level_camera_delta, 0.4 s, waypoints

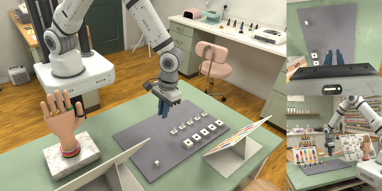R 78 502 583, -7 100 -5, -58 0 81, 13. Base. Camera 1478, 0 58 81, 100 0 0

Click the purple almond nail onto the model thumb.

R592550525505500492500 B500500500
